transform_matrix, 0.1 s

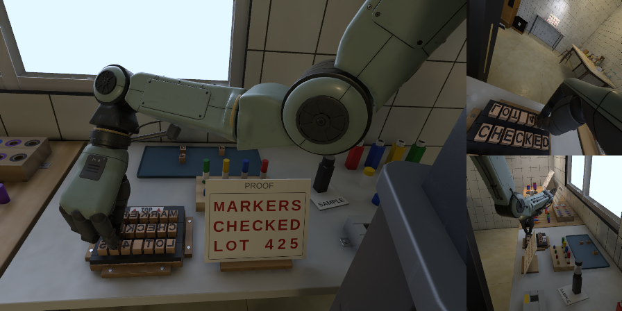R 56 455 60, -1 0 -100, -100 -2 1, 0, tips 18 48 149, 23 61 150, 8 53 77, -14 51 69. Base. Camera -239 199 470, 83 14 -54, 22 -97 8
matrix: 0.017 -1.000 -0.007 0.056 -1.000 -0.017 0.000 0.455 -0.001 0.007 -1.000 0.060; gripper: 0.000; thumb: 0.018 0.048 0.149; index: 0.023 0.061 0.150; middle: 0.008 0.053 0.077; ring: -0.014 0.051 0.069
base: 0.000 0.000 0.000

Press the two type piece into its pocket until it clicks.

matrix: 0.014 -1.000 0.002 0.052 -1.000 -0.014 0.000 0.465 0.000 -0.002 -1.000 0.066; thumb: 0.020 0.058 0.146; index: 0.024 0.052 0.147; middle: 0.008 0.054 0.076; ring: -0.014 0.051 0.068
